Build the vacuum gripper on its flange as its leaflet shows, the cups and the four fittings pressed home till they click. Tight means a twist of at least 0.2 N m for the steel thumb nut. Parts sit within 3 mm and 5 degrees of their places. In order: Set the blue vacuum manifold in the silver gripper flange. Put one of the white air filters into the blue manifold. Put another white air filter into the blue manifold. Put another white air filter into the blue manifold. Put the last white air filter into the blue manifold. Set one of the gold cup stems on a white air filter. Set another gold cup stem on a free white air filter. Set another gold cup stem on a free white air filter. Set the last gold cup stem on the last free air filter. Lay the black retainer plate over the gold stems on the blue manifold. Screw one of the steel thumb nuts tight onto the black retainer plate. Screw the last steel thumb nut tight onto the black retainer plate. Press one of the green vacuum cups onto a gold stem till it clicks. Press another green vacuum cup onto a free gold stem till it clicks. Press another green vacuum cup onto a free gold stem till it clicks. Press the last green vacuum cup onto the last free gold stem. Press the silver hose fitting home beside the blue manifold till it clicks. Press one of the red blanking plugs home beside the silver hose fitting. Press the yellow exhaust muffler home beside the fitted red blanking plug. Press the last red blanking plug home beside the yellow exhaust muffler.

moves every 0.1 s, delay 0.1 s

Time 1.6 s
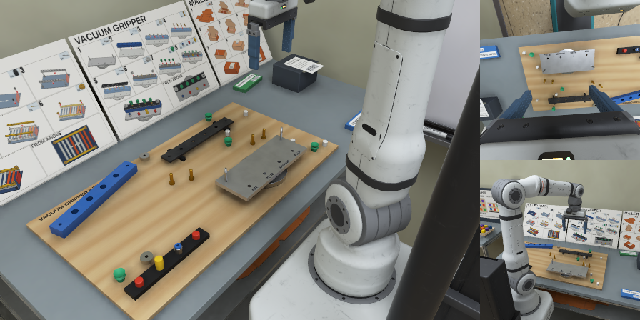C538 R518597466500600501436500423110e553525381

hold
B496500500
B485500500
B473500500
B465500500
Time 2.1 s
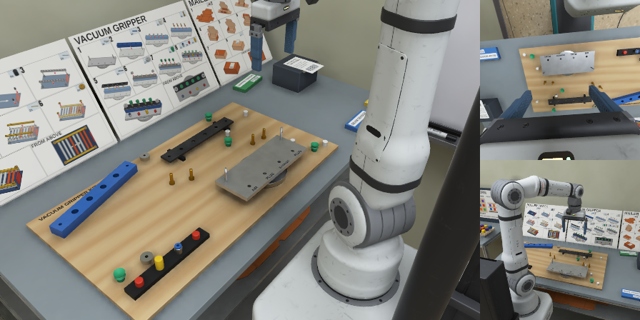C538 R520597464500600500436500423110e555525380

B464500500
B469500500
B481500500
hold
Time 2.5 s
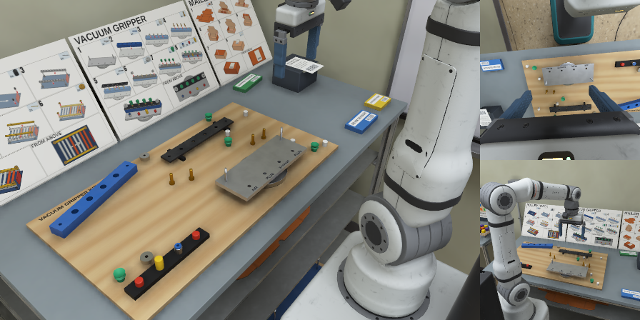C538 R531597455499600501436500423110e565525371

hold
hold
hold
hold
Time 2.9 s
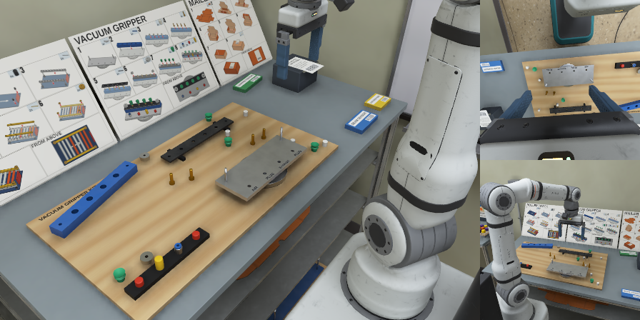C538 R531597455499600501436500423110e567525370

hold
hold
R499500500500501500460
R492504498500504500460
R483509496500507500460
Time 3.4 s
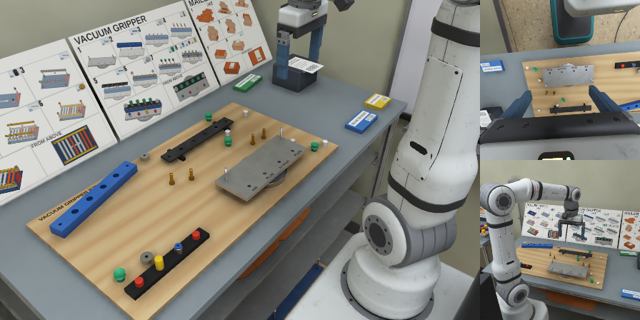C538 R531597455500600501436500423110e567525370

R469516493500511500460
R459521492500514500460
R452524490500515500468
R450525489500516500500
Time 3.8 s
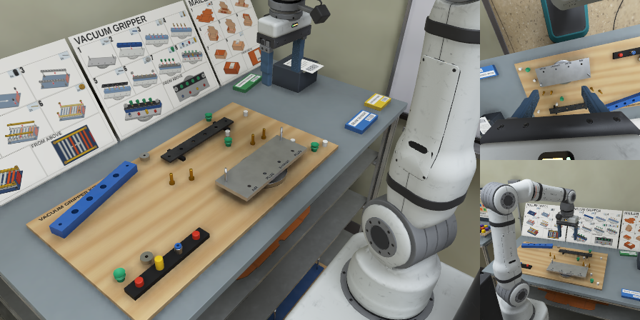C538 R520603453500600501426500433077e565525373

R450525489500516501500
R450526489500516501500
R450526489500516501500
R450526489500516501500
